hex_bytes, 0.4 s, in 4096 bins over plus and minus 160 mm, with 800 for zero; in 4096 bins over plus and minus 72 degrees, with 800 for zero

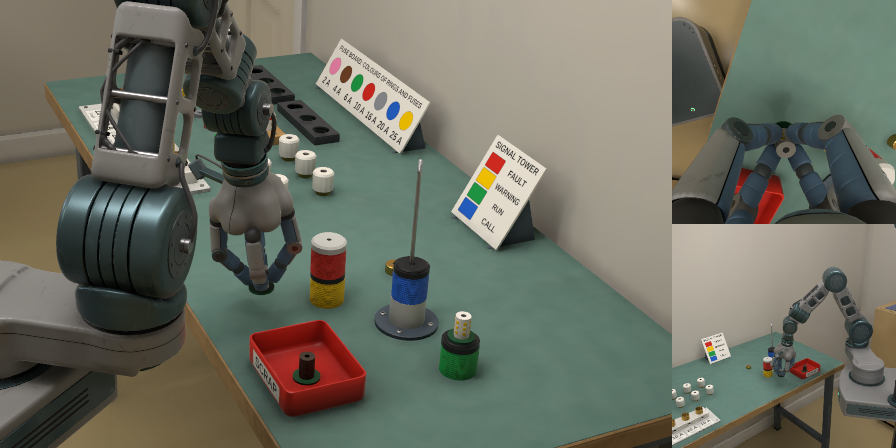R -69 781 1333, 12 98 14, 99 -13 7, 14, tips 0 -16 158, 17 0 157, 0 17 159, -16 0 157. Base. Camera 852, 2 47 88, 100 -5 0

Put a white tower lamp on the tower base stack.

828B0D4B68097FE7E1FFF80081B7FB7E08007F48007C97E18298007F1800800800
